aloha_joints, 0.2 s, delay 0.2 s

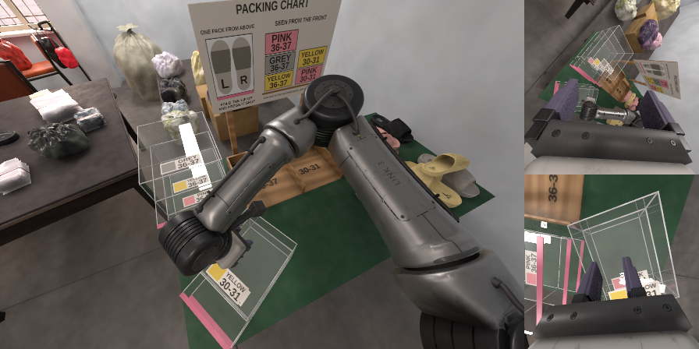R joints 104 18 -106 123 97 -100 4, 373 -86 213, 6 -44 -90, -99 -14 0, 34. L joints 129 38 -76 87 104 -91 86, 505 168 654, 55 -33 -76, 30 -77 56, 94. Torso joints 261. Base. Head -36 52. Camera 221 -44 659, 50 -36 -79, -59 -81 0
[2.253, 0.665, -1.323, 1.514, 1.818, -1.592, 1.504, 1.00, 1.822, 0.321, -1.842, 2.144, 1.701, -1.739, 0.067, 0.36, 0.261, 0.000, 0.000, 0.000, -0.628, 0.906]

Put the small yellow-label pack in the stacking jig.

[2.253, 0.666, -1.323, 1.515, 1.818, -1.592, 1.505, 1.00, 1.850, 0.019, -1.846, 1.871, 1.761, -1.710, -0.014, 0.36, 0.261, 0.000, 0.000, 0.000, -0.628, 0.909]
